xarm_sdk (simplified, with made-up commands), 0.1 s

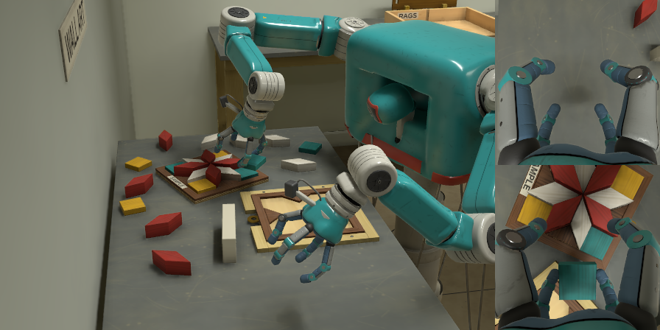R 427 -222 104, 16 -41 -90, -95 17 -25, 86, tips 0 -55 123, 54 0 124, 0 45 123, -45 0 122. L 597 311 136, 58 -27 -77, 20 -87 46, 75, tips 0 45 123, 44 0 123, 0 -44 123, -44 0 123. Base. Camera 1102 1131 759, -42 -81 -42, -88 47 -2
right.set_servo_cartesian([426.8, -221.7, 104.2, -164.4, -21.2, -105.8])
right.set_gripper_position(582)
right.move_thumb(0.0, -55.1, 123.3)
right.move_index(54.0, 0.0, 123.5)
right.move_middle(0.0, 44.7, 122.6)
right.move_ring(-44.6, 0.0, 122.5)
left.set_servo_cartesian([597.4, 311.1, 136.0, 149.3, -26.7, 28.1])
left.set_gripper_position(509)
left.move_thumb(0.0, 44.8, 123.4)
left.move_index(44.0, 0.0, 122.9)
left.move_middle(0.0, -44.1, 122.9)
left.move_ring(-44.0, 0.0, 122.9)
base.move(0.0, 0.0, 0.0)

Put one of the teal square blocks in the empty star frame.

right.set_servo_cartesian([427.9, -200.1, 96.1, -167.3, -20.2, -95.8])
right.set_gripper_position(483)
right.move_thumb(0.0, -54.8, 123.3)
right.move_index(54.3, 0.0, 123.5)
right.move_middle(0.0, 39.3, 122.2)
right.move_ring(-39.6, 0.0, 122.2)
left.set_servo_cartesian([597.6, 311.0, 135.9, 149.3, -26.7, 28.1])
left.set_gripper_position(513)
left.move_thumb(0.0, 44.7, 123.4)
left.move_index(44.4, 0.0, 122.9)
left.move_middle(0.0, -44.4, 122.9)
left.move_ring(-44.4, 0.0, 122.9)
